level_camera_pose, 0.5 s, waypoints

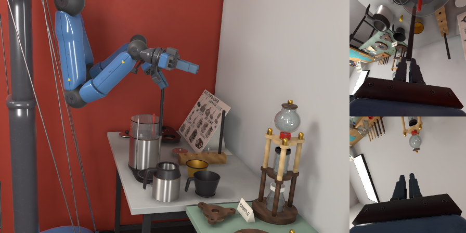R 86 236 1456, 94 21 -25, 26 0 97, 13. L -25 370 1771, 56 77 -32, 50 -1 86, 13. Base. Camera 781, 2 28 96, 100 -7 0
R522559614594521475526500597013 L494592693556577468550499586013 B500500500

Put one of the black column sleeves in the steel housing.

L494618693555577468551499586000
